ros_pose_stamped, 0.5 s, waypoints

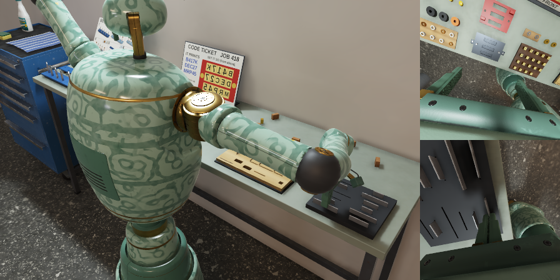R 313 -482 917, 0 0 -100, -100 -2 0, 1. L 336 460 1234, 0 0 -100, 15 -99 0, 110. Base. Camera -529 -812 1692, 61 58 -54, 67 -74 -3
right_pose: {position: {x: 0.3133, y: -0.4820, z: 0.9171}, orientation: {x: 0.713, y: -0.702, z: -0.002, w: 0.000}}
right_gripper: {position: 0.0010}
left_pose: {position: {x: 0.3364, y: 0.4602, z: 1.2340}, orientation: {x: 0.997, y: 0.073, z: 0.001, w: 0.001}}
left_gripper: {position: 0.1100}
base: {forward: 0.0000, left: 0.0000, turn_left: 0.000}

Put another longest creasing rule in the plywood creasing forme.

right_pose: {position: {x: 0.3238, y: -0.4438, z: 0.9522}, orientation: {x: 0.662, y: -0.749, z: 0.001, w: 0.000}}
right_gripper: {position: 0.0000}
left_pose: {position: {x: 0.3364, y: 0.4604, z: 1.2339}, orientation: {x: 0.997, y: 0.073, z: 0.000, w: 0.001}}
base: {forward: 0.0001, left: 0.0001, turn_left: 0.000}
